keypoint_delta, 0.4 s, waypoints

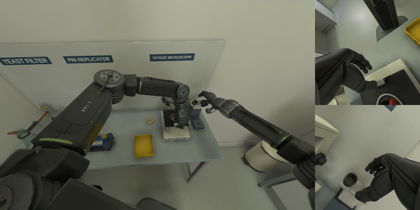R 281 445 511, -16 84 51, -12 -53 84, 52, tips 12 8 104, 18 72 106, 3 74 105, -10 73 102, -23 75 91. L 111 481 365, -2 95 32, -26 -32 91, 25, tips 13 -20 105, 19 -58 105, 5 -58 105, -9 -34 55, -18 -33 50. Base. Camera 637, 0 69 73, 100 0 0

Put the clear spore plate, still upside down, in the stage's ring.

R490505495527495520537495510t500499500i500500500m500498500r500500500l500500500 L457494511477519448520502457t500500500i500501500m500500500r500500500l501500499 B500500500
